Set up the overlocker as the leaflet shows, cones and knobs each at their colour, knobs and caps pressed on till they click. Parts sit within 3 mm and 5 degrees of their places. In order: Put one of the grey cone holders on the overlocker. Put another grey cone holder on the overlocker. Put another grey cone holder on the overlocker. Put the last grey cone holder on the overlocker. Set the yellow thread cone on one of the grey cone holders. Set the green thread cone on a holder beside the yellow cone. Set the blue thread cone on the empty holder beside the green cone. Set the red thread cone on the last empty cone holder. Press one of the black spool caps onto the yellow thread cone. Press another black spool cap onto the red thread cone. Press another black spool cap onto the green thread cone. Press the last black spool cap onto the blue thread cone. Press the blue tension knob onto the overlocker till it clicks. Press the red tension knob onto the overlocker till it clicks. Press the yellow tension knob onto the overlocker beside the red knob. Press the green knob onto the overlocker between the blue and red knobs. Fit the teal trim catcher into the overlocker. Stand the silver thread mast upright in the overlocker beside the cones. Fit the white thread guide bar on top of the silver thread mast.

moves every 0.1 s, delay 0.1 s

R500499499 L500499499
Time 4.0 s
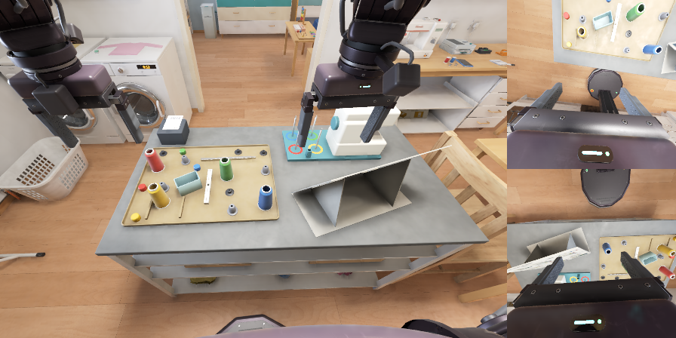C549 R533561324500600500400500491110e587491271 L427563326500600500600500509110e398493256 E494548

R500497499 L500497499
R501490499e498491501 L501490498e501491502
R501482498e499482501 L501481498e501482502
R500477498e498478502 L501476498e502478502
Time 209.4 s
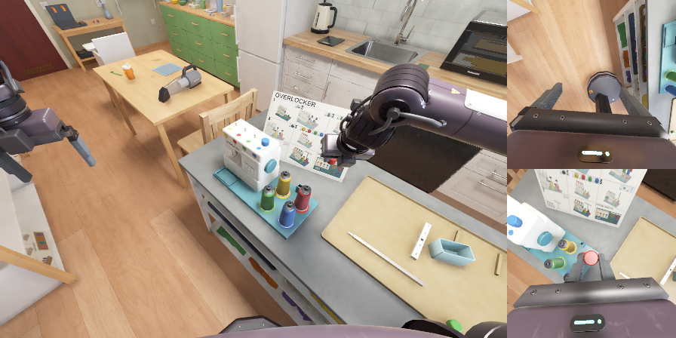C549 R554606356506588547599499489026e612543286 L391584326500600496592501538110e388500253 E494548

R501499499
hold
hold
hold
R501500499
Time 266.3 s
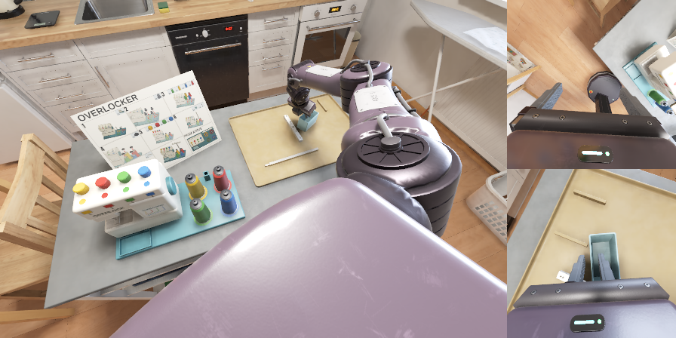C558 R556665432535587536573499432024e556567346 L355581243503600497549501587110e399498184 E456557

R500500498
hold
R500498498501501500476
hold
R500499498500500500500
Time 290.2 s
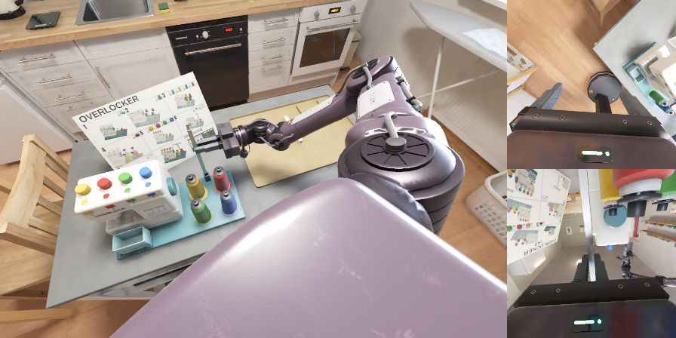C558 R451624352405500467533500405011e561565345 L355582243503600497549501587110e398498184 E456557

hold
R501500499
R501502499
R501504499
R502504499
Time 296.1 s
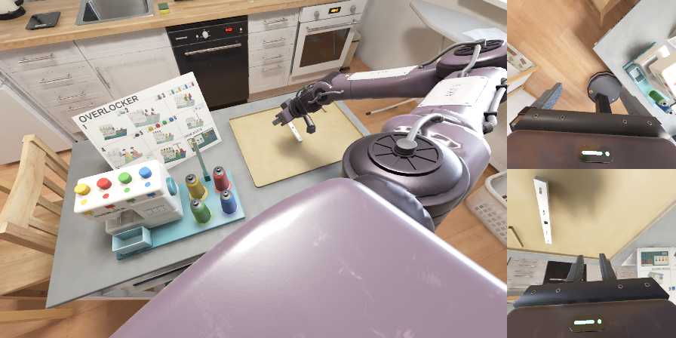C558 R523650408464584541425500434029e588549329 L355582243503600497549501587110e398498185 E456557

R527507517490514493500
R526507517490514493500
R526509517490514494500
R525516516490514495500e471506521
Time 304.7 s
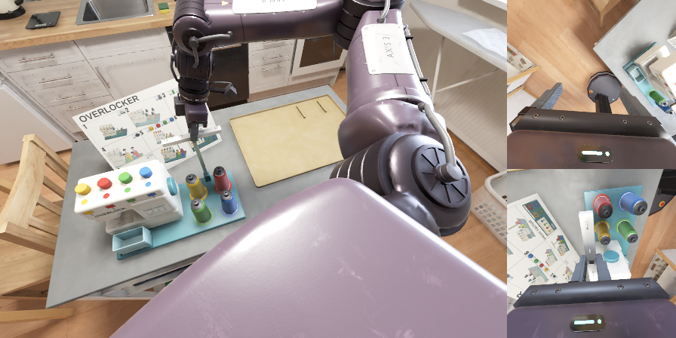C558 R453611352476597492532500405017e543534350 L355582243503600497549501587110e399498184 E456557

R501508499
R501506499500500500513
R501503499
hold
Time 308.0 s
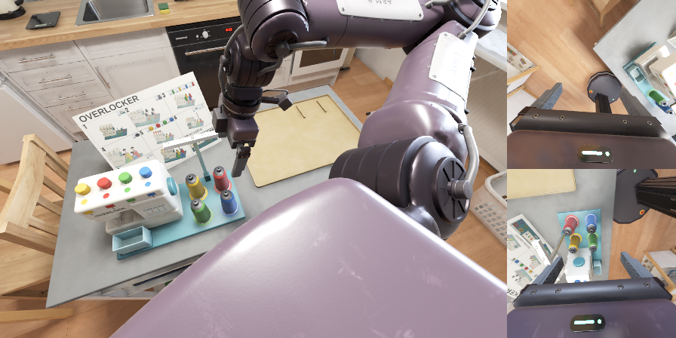C557 R481596325476597492532500405110e571535341 L355582243503600497549501587110e398498185 E456557

hold
hold
hold
hold
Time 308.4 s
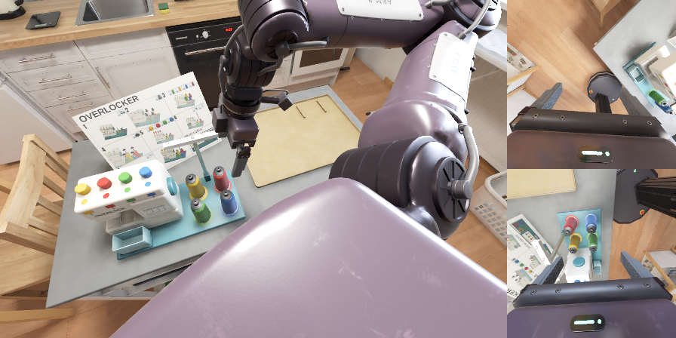C557 R481596325476597492532500405110e571535341 L355582243503600497549501587110e398498185 E456557

done
